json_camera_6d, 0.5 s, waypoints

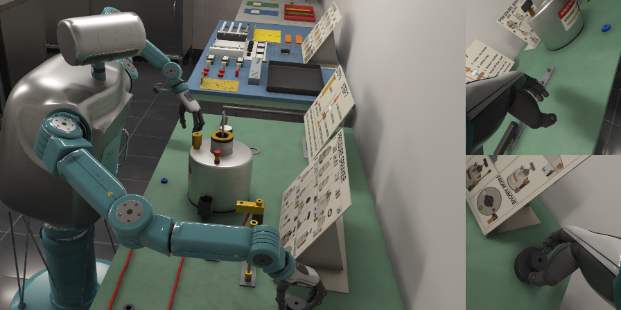R 148 343 1113, -6 87 48, 97 -7 25, 56, tips 15 12 124, 23 82 125, 6 82 125. L -165 -105 1839, -7 87 48, -81 -33 48, 40, tips 15 -19 124, 24 -74 125, 7 -75 125. Base. Camera 868, 6 -88 -48
{"right": {"position": [0.148, 0.343, 1.113], "rotation": [-0.247, -0.482, 0.841, 0.967, -0.066, 0.246], "gripper": 0.056, "thumb": [0.015, 0.012, 0.124], "index": [0.023, 0.082, 0.125], "middle": [0.006, 0.082, 0.125]}, "left": {"position": [-0.165, -0.105, 1.839], "rotation": [-0.580, 0.358, -0.731, -0.812, -0.327, 0.484], "gripper": 0.040, "thumb": [0.015, -0.019, 0.124], "index": [0.024, -0.074, 0.125], "middle": [0.007, -0.075, 0.125]}, "base": [0.000, 0.000, 0.000]}

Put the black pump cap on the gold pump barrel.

{"right": {"position": [0.148, 0.344, 1.114], "rotation": [-0.247, -0.480, 0.841, 0.967, -0.067, 0.246], "gripper": 0.045, "thumb": [0.015, 0.018, 0.124], "index": [0.023, 0.077, 0.125], "middle": [0.006, 0.077, 0.125]}, "left": {"position": [-0.164, -0.105, 1.839], "rotation": [-0.580, 0.358, -0.731, -0.812, -0.327, 0.484], "gripper": 0.040, "thumb": [0.015, -0.019, 0.124], "index": [0.024, -0.075, 0.125], "middle": [0.007, -0.075, 0.125]}, "base": [0.000, 0.000, 0.000]}
